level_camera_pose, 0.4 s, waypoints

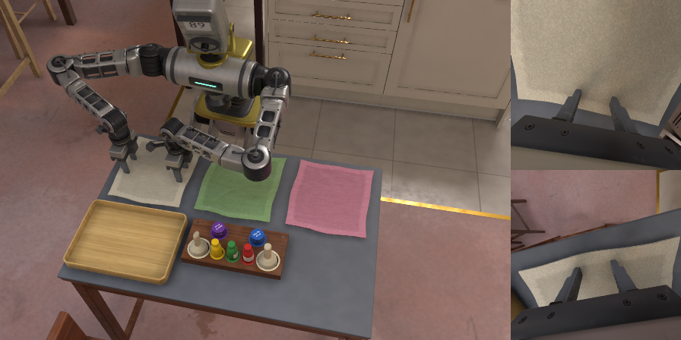R -474 1285 1090, 0 100 0, 23 0 97, 52. L -286 1282 1045, -1 100 0, 23 0 97, 52. Base. Camera 1300, -2 77 63, 100 3 0
R382821522500600500523500597052 L428821511499600500523500597052 B500500500

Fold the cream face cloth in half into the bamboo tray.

R382822522500600500523500597052
